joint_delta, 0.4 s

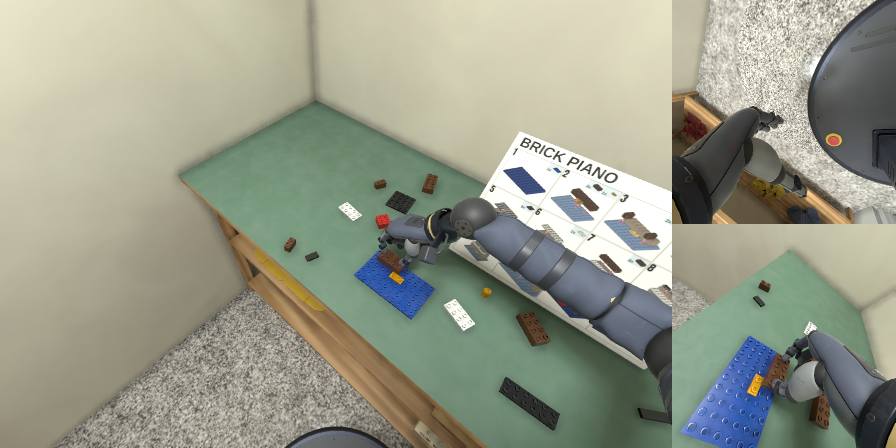R joints 35 45 -51 101 60 -54 -3, 516 -155 847, -5 5 -100, 71 71 0, 18, tips 15 29 124, 15 78 126, 6 45 66, -10 42 58, -21 41 53. L joints -25 6 1 60 0 -50 29, 32 270 460, -72 -21 -66, -53 -44 72, 96, tips 15 12 123, 21 -106 124, 4 -106 125, -13 -107 122, -28 -104 102. Torso joints 738. Base. Head -2 51. Camera 127 -3 1444, 64 -3 -77, -4 -100 0

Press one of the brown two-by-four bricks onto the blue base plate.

R498498498496498504497485t501510497i501490498m500500498r500501498l500500499 B500500500
